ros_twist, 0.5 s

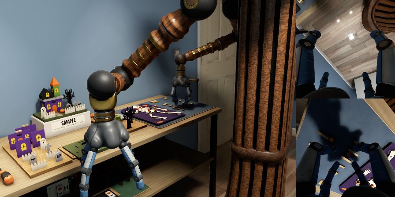R 483 -450 60, 0 0 -100, 40 92 0, 70, tips 0 -45 179, 44 0 179, 0 44 178, -44 0 179. L 217 618 127, 0 0 -100, 0 -100 0, 195, tips 0 110 179, 110 0 179, 0 -110 179, -110 0 179. Base. Camera -286 1164 559, 52 -81 -26, -85 -53 -4

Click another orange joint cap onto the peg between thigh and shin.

right_twist: {linear: {x: 0.005, y: -0.014, z: -0.010}, angular: {x: -0.01, y: -0.01, z: 0.41}}
right_gripper: {position: 0.070}
right_thumb: {thumb_x: 0.000, thumb_y: 0.000, thumb_z: 0.000}
right_index: {index_x: 0.000, index_y: 0.000, index_z: 0.000}
right_middle: {middle_x: 0.000, middle_y: 0.000, middle_z: 0.000}
right_ring: {ring_x: 0.000, ring_y: 0.000, ring_z: 0.000}
left_twist: {linear: {x: 0.000, y: -0.001, z: 0.000}, angular: {x: 0.00, y: 0.00, z: 0.00}}
left_gripper: {position: 0.195}
left_thumb: {thumb_x: 0.000, thumb_y: 0.000, thumb_z: 0.000}
left_index: {index_x: 0.000, index_y: 0.000, index_z: 0.000}
left_middle: {middle_x: 0.000, middle_y: 0.000, middle_z: 0.000}
left_ring: {ring_x: 0.000, ring_y: 0.000, ring_z: 0.000}
cmd_vel: {linear: {x: 0.000, y: 0.000}, angular: {z: 0.000}}
